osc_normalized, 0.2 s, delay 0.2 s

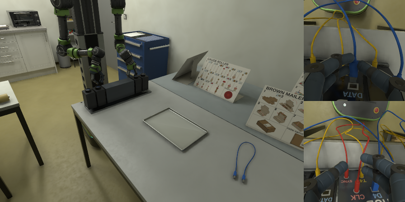R 331 -120 852, 3 15 -99, -22 97 14, 21, tips 0 -19 145, 12 18 147, -12 18 147. L 364 172 822, 2 -6 -100, -1 100 -6, 7, tips 0 13 144, 12 -9 146, -12 -13 146. Base. Camera 1656 -585 1479, -68 52 -51, 60 80 3

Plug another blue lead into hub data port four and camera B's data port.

[0.000, 0.000, 0.000, 0.000, 0.000, 0.000, 0.67, 0.000, 0.000, 0.000, 0.000, 0.000, 0.000, 0.000, 0.000, 0.000, 0.032, 0.005, -0.003, -0.017, -0.001, -0.001, 1.00, 0.000, 0.000, 0.000, 0.000, 0.000, 0.000, 0.000, 0.000, 0.000, 0.000, 0.000, 0.000]
